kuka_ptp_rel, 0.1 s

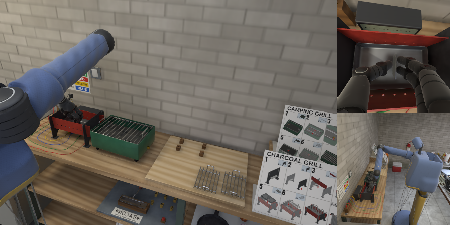R joints 102 -8 -119 101 -68 -17 -78, 698 211 124, 43 -5 -90, 9 -99 10, 9, tips 0 -14 175, 15 18 178, -15 17 178. Torso joints 854. Base. Camera -262 -894 932, 80 37 -48, 44 -90 5

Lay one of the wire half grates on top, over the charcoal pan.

PTP_REL {A1 1.00, A2 0.66, A3 0.71, A4 0.92, A5 -0.49, A6 0.67, A7 0.13}
GRIP(19.9)
SET_thumb({thumb_x 0.0, thumb_y -1.0, thumb_z 0.3})
